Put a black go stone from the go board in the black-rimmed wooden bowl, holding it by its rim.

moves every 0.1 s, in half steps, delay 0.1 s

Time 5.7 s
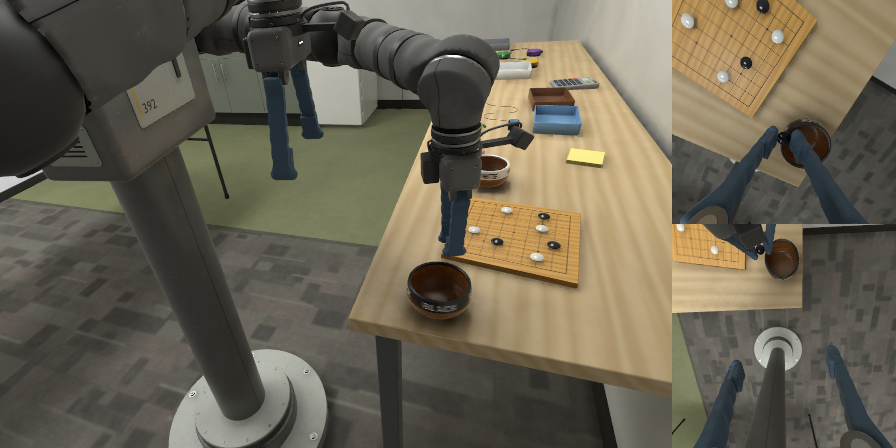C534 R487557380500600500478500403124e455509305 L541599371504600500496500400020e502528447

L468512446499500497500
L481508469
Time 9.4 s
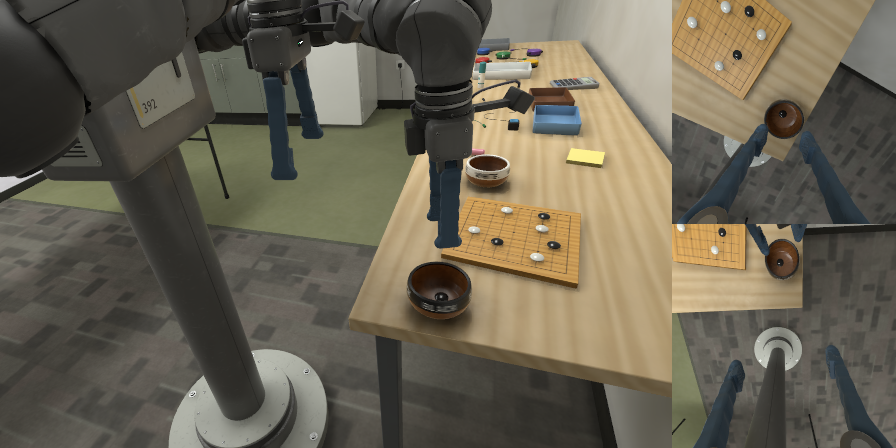C534 R487557380500600500478500403124e455509305 L535582362505600500496500400050e496517438

hold
hold
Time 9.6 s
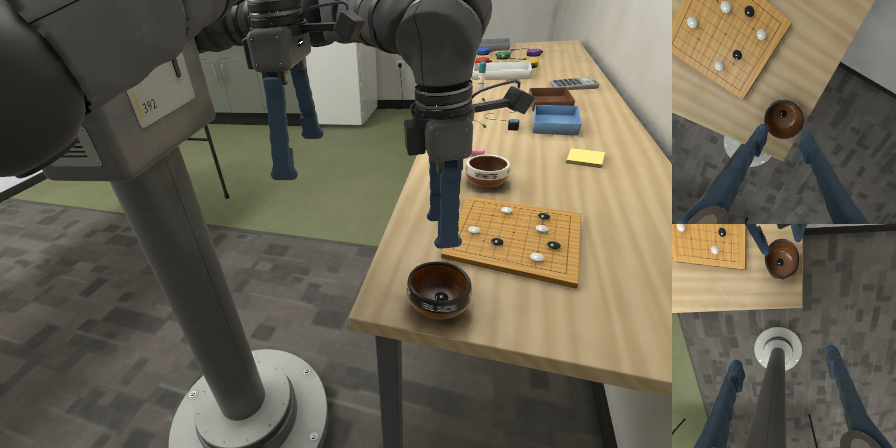C534 R487557380500600500478500403124e455509305 L535582362505600500496500400050e496517438

done
